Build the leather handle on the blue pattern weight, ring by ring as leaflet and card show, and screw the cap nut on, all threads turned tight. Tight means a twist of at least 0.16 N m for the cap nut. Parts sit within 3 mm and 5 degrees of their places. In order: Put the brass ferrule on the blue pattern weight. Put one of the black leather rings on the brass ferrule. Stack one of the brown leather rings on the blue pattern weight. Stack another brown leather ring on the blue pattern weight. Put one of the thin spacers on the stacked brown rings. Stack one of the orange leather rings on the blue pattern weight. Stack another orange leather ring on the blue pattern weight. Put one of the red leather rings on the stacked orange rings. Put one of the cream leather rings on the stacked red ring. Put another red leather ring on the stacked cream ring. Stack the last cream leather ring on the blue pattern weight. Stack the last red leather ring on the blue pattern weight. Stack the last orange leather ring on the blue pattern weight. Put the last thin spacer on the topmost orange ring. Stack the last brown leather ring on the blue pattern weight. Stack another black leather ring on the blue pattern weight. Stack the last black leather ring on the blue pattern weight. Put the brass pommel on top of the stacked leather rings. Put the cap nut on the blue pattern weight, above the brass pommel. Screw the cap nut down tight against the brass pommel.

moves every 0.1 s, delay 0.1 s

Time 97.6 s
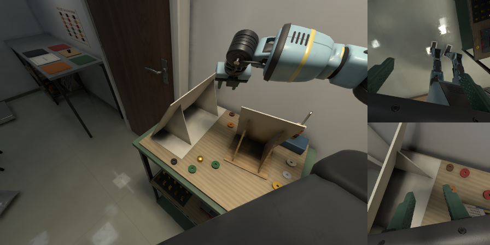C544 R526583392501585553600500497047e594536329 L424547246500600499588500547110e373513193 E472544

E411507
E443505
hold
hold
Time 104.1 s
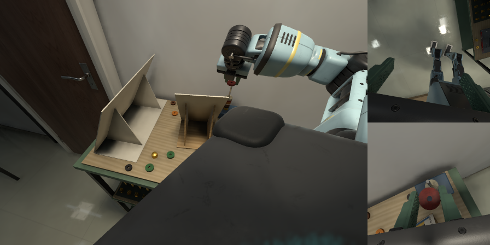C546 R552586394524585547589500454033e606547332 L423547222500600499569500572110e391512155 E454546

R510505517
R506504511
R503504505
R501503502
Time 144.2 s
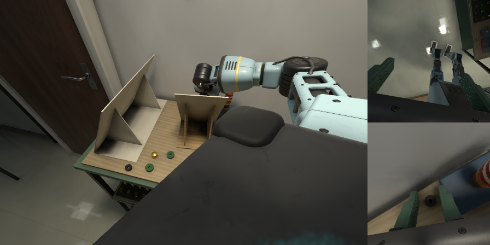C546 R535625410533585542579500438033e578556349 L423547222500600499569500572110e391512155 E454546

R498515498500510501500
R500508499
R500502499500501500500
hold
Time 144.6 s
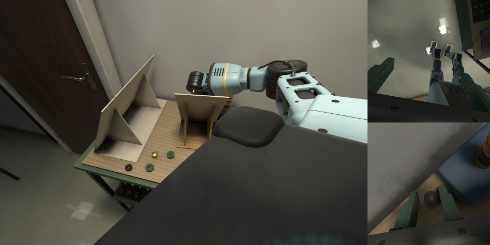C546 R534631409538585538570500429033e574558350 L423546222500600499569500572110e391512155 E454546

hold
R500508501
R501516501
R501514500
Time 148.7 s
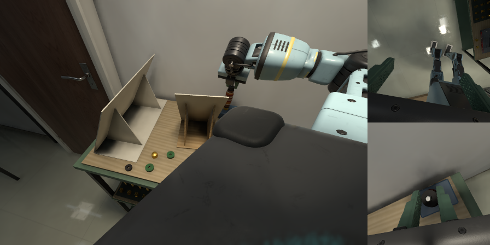C546 R556597401524585547589500454026e606546332 L423547222500600499569500572110e391512155 E454546

R500503500
R500501500
hold
hold
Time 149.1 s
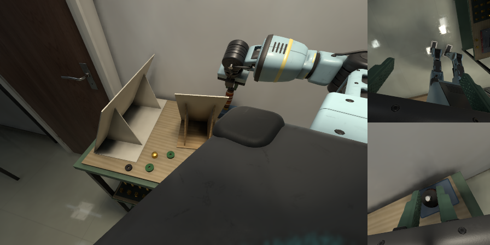C546 R556597401524585547589500454036e606546332 L423547222500600499569500572110e391512155 E454546

hold
hold
hold
R496495494
R490490487
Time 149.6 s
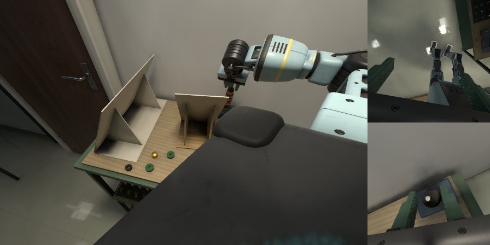C546 R554596399524585547589500454038e606546332 L423547222500600499569500572110e391512155 E454546

R484483481
R479478477
R475475475
R474474476
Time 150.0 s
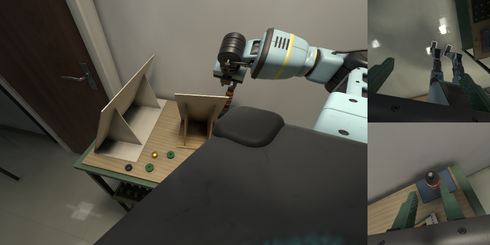C546 R546587390524585548589500454038e604546334 L423547222500600499569500572110e391512155 E454546

R478479480
R484487485
R490496491
R494500495
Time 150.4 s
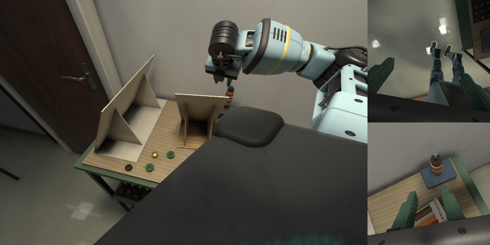C546 R539581383524585548589500454038e599546338 L423547222500600499569500572110e391512155 E454546

hold
hold
R500501500
hold
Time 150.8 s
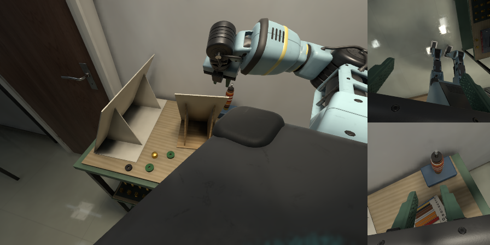C546 R538581382524585547589500454038e599546338 L423547222500600499569500572110e391512155 E454546

hold
hold
B496499500
B484497500
B469495499
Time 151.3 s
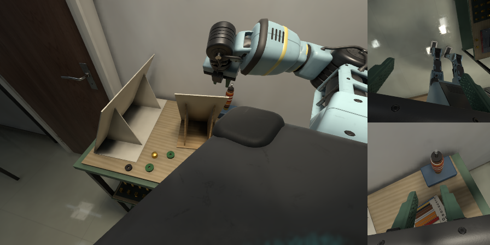C546 R539582382525585547589500454038e601546337 L423547221500600499569500572110e393512154 E454546

B457492499
B450491500
B451491500
B459492500
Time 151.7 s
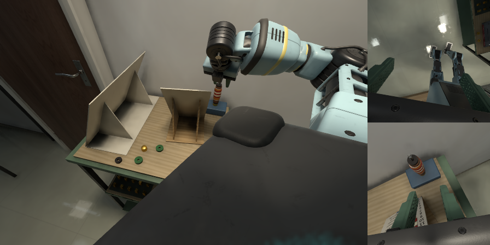C546 R538581383524585547589500454038e600546337 L423546222500600499569500572110e392512154 E454546

B473495500
B488498500
B493495499
B486487499
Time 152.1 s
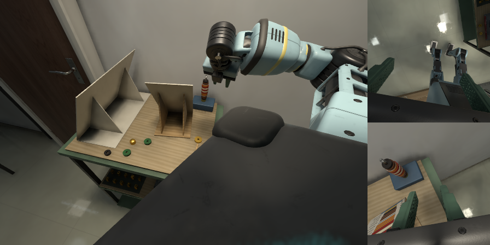C546 R538581383524585548589500454038e599546339 L423546222500600500569500573110e391512155 E454546

B474479499
B467475499
B468476499
B476482500
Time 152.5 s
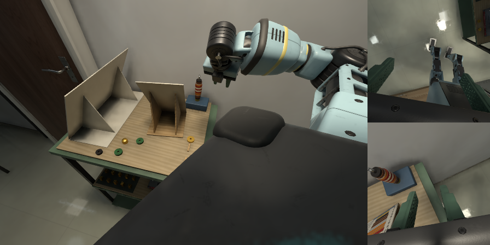C546 R538582383524585547589501454038e597546339 L423546221500600499569501572110e389512155 E454546

B488491500
hold
hold
hold
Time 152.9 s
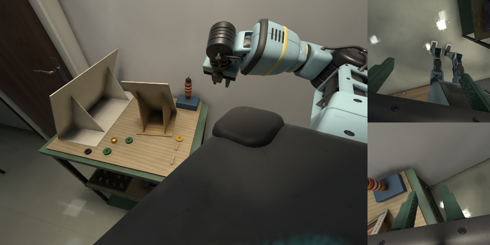C546 R538582382524585547589500454038e599546338 L423547221500600499569500572110e391512155 E454546

hold
hold
hold
hold
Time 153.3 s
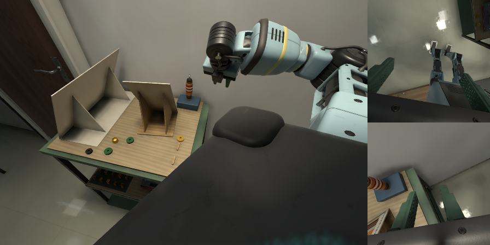C546 R538582382524585547589500454038e599546338 L423546222500600499569500572110e390512155 E454546

hold
hold
R490500501500499500500
R477499503499497500500
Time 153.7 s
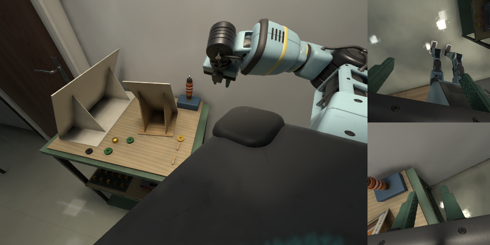C546 R537582383524585547589500455038e597546339 L423546222500600499569500572110e390512155 E454546

R462499505498495501500
R452499507498494501500
R447499507499493501500
R445498506499492501500
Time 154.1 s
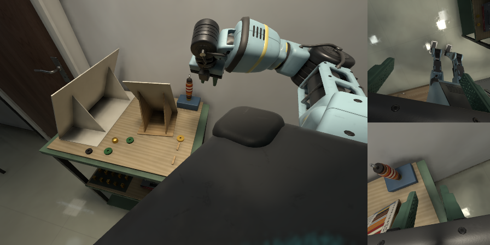C546 R520581385520586547592500461038e582548348 L423547222500600499569500572110e391512155 E454546

R444497506498492501500
R443497506498493501500e451498513
R443497505499493501500e451496510
R444496504499493500500
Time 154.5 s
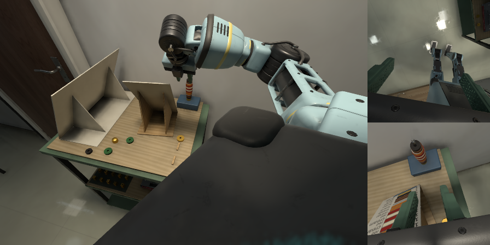C546 R495580387514588546596500472038e560547354 L423546222500600499569500572110e391512155 E454546

R444497502498493500500
R444496501498493501500
R444498500499493501500
R444500499499493501500
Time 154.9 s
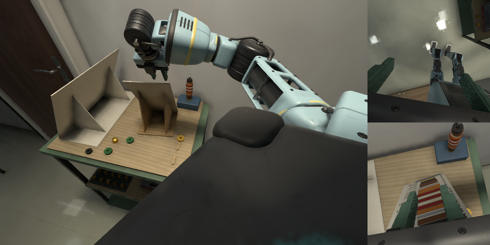C546 R471578388509589545598500482038e538546354 L423546221500600499569500572110e391512155 E454546

R444502496499493501500
R444504493499493501500
R445508488500493500500
R448512484501493500500
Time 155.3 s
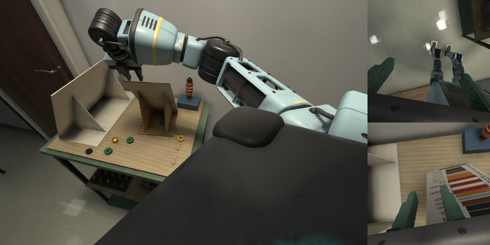C546 R446580386504590543600500492038e516545347 L423546221500600499569500572110e391512155 E454546

R453518478502493501500
R458523473502493501500
R464528470502493500500
R469531467503493500500
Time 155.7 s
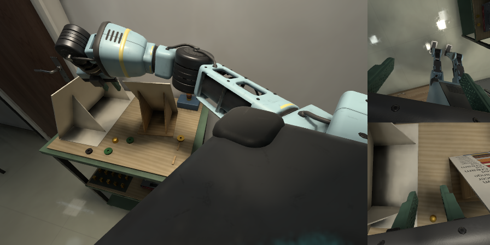C546 R426588375499589545600500503038e501549339 L423546221500600499569500572110e391512155 E454546

R473534466504494501500
R476536466504494501500
R477538467503495501500
R477539468502495501500
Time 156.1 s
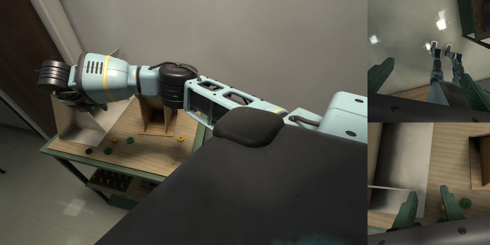C546 R415603360494587550599500512038e494557332 L423546221500600499569500572110e391512155 E454546

R477541469502495500500
R478541471502495500500
R480537474501496501500
R483532479501496501500
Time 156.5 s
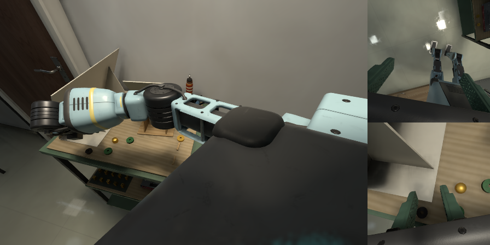C546 R405621347490585551598500519038e486566322 L423546221500600499569500572110e391512155 E454546

R487523485
R492515490500498500500
R496506495
hold
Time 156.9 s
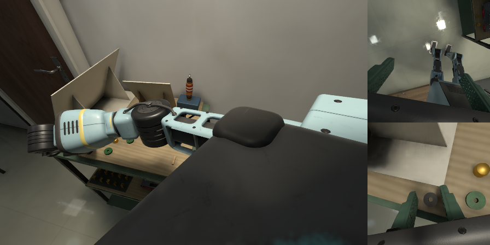C546 R400630341488585551597500523038e482569315 L423546221500600499569500572110e391512155 E454546

hold
R501509501
R501518501
R501516500
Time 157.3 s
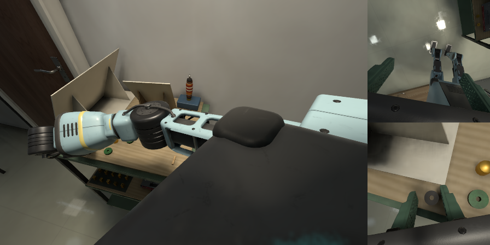C546 R400633341488585551597500523038e482571314 L423546221500600499569500572110e391512155 E454546

R500507500
hold
hold
R500500500500500500483
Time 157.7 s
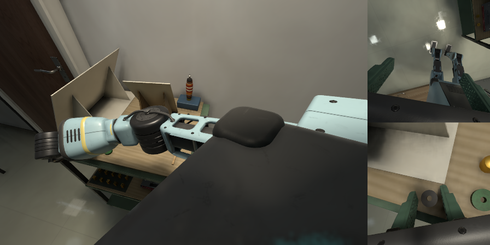C546 R401636341488585552597500523038e482572313 L423546221500600499569500572110e391512155 E454546

hold
hold
hold
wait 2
R500499500
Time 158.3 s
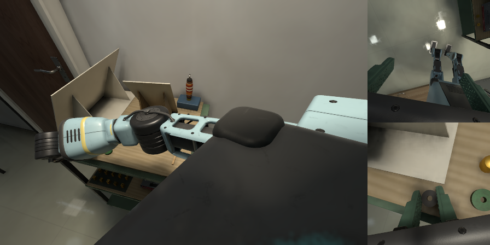C546 R401636341488585551597500523025e482572313 L423546221500600499569500572110e391512155 E454546

R500494500
R502487501500501500500
R507474503500503500500
R512461507500504500500
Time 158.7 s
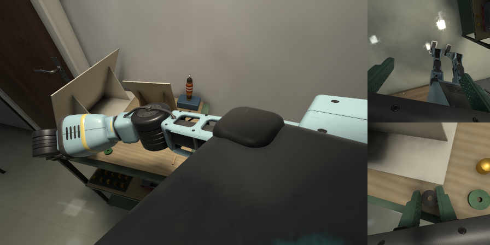C546 R403627342489585552598500520025e484569317 L423546221500600499569500572110e391512155 E454546

R516454512499506500500
R520453515499508500500
R523455520499509499500
R524458525499509499500
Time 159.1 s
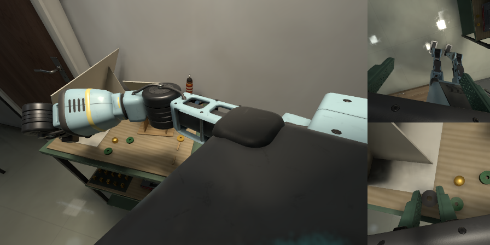C546 R410610348494585552599500510025e490560328 L423546221500600499569500572110e391512155 E454546

R525461531499510500500
R526465534499510500500
R527469537499510499500
R527471538499510499500
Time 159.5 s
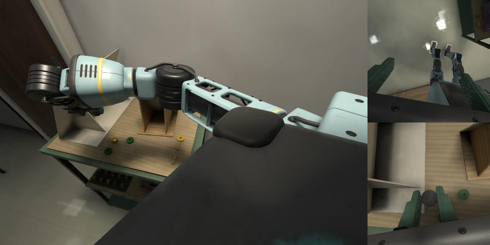C546 R421594362502586551600500496025e497552335 L423546221500600499569500572110e391512155 E454546

R529474538499510500500
R531477538499510500500
R535481538499509500500
R538485537499509500500
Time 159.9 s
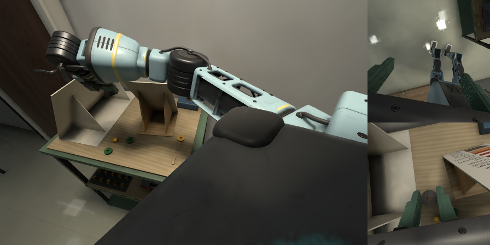C546 R437583381510587548598500479025e505546342 L423546221500600499569500572110e391512155 E454546

R542490534500508500500
R545493530500508500500
R547497527501508500500
R548500525501507500500
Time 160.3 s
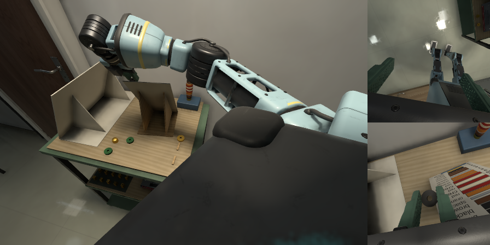C546 R454581393515587547595500469025e519546349 L423546221500600499569500572110e391512155 E454546

R550503524501506499500
R551504522501505499500
R551505520501505499500
R551506519501505499500
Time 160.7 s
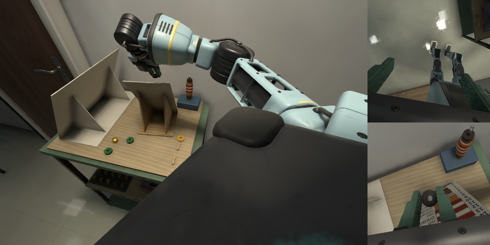C546 R476582403520586547592500461025e538548354 L423546221500600499569500572110e391512155 E454546

R551506519501504499500
R550506518501504500500
R545506516501503500500e536499499
R538505513500503499500
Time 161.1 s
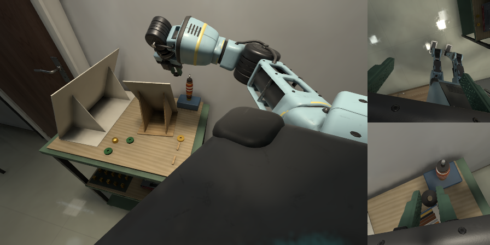C546 R498585411523585547590500456025e555549354 L423546221500600499569500572110e391512155 E454546

R525503508500502500500
R514502505
R506500502
R502500501
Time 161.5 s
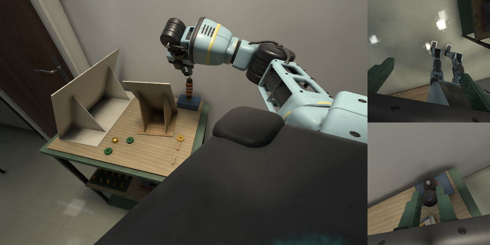C546 R506586413524585547589500455025e561549354 L423546221500600499569500572110e391512155 E454546

hold
hold
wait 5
R504502508
R508504515
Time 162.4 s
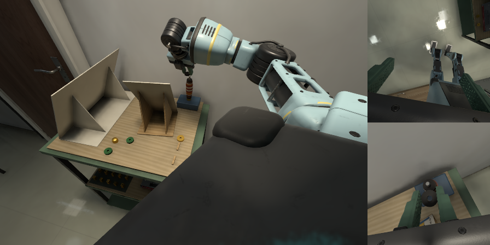C546 R506586415524585547589500455025e561549354 L423546221500600499569500572110e391512155 E454546

R508505514
R505504510
R502503505
R500503501
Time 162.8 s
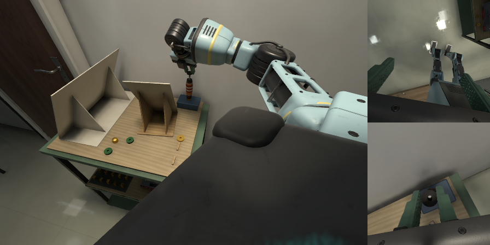C546 R508588419524585547589500455025e560549354 L423546221500600499569500572110e391512155 E454546

R500504500
R500505500
R500506500
R500508500
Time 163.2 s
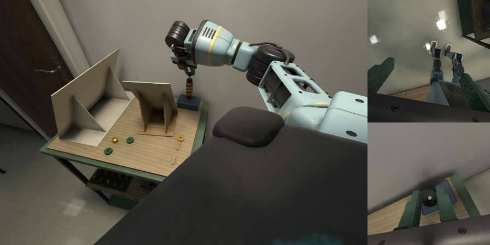C546 R508590419524585547589500455025e561550354 L423546221500600499569500572110e391512155 E454546

R500511500
R500513500
R500510500
R500505500500500500513
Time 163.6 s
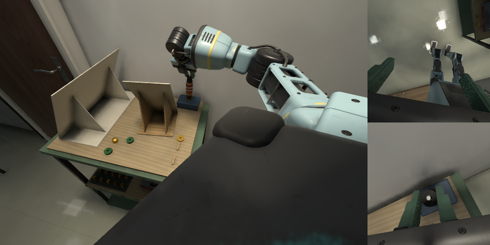C546 R508595419524585547589500455025e561552354 L423546221500600499569500572110e391512155 E454546

hold
hold
hold
hold
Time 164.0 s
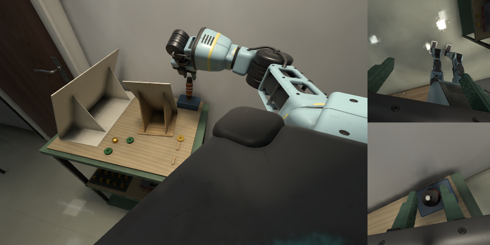C546 R508595419524585547589500455038e561552354 L423546221500600499569500572110e391512155 E454546

hold
R498499493501498500500
R495499485501495500500
R496501476500492500500
R499505470499490500509
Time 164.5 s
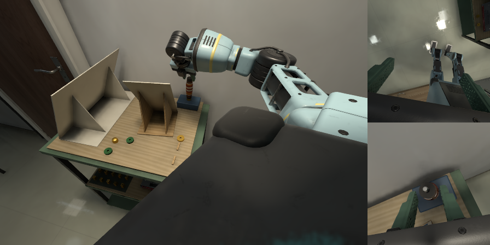C546 R507595413520585549592500461038e565552353 L423546221500600499569500572110e391512155 E454546

R505511465499488500500
R511517461499488500500
R513523460498489500500
R511527461498490500500
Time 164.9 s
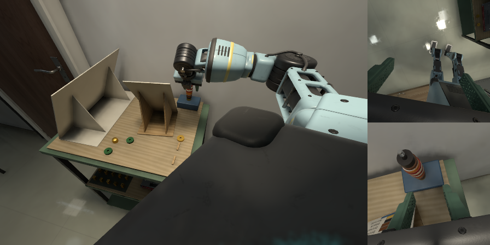C546 R511602397512585551597500478047e578553349 L423546221500600499569500572110e391512155 E454546

R504528461499492500500
R496529460500494500500
R489529461e494505502
R484528463500498500500e485509505
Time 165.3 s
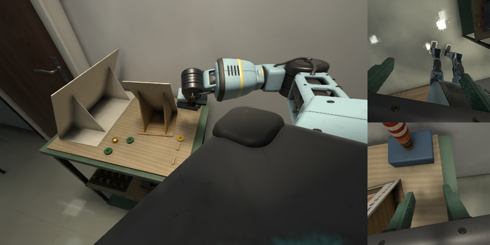C546 R510615380507585552599500487047e582556347 L423546221500600499569500572110e391512155 E454546

R479527465
R478527465500500500500
R480524469
R483521473
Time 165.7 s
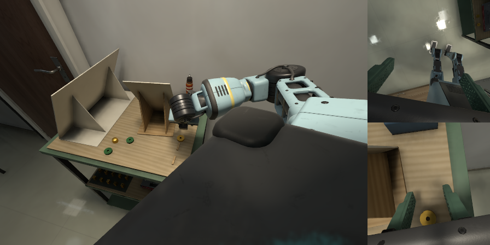C546 R501626365507585552599500487047e572563350 L423546221500600499569500572110e391512155 E454546

R488515481
R492509488
R496505494
hold
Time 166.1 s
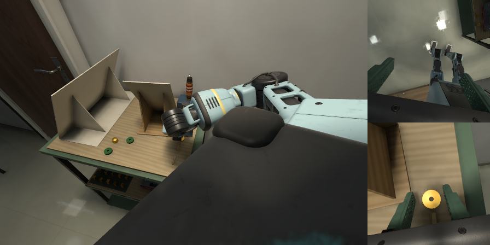C546 R497631358507585552599500487047e566567350 L423546221500600499569500572110e391512155 E454546

hold
hold
R502508500
R502515500501500500500
R501514500
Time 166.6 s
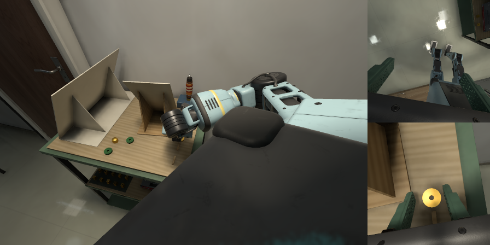C546 R498633359507585552599500487047e566569350 L423546221500600499569500572110e391512155 E454546

R500507501
R500503501
R500501500
hold
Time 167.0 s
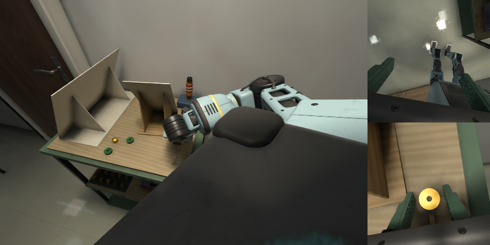C546 R498636359507585553599500487047e566570350 L423546221500600499569500572110e391512155 E454546

R500500500500500500482
hold
hold
hold
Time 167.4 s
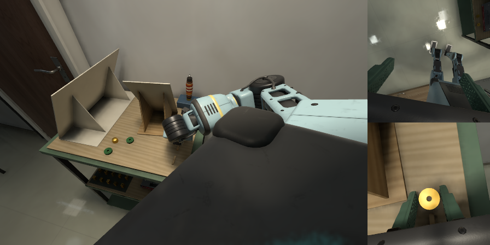C546 R498636359507585553599500487033e566570350 L423546221500600499569500572110e391512155 E454546

R500499500
R500496500500500500495
R501491501e502492502
R505483506
